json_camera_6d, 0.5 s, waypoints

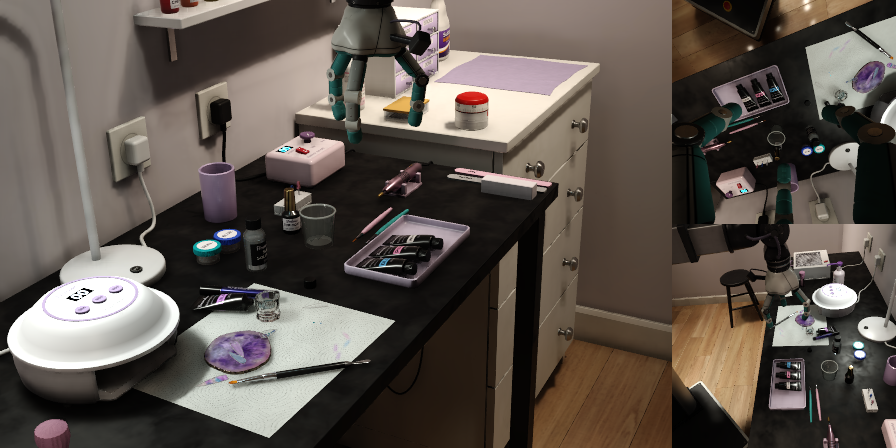R 43 -137 1221, 1 92 40, -98 8 -17, 99, tips 0 -61 147, 48 28 147, -48 28 147. Camera 604, -4 -91 -41
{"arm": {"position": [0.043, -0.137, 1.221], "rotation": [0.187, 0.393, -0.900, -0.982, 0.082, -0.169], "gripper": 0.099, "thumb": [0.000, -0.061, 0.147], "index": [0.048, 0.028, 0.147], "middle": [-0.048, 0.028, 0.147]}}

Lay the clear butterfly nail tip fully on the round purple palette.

{"arm": {"position": [-0.036, -0.096, 1.137], "rotation": [0.127, 0.388, -0.913, -0.992, 0.030, -0.125], "gripper": 0.062, "thumb": [0.000, -0.045, 0.147], "index": [0.030, 0.017, 0.135], "middle": [-0.030, 0.017, 0.135]}}
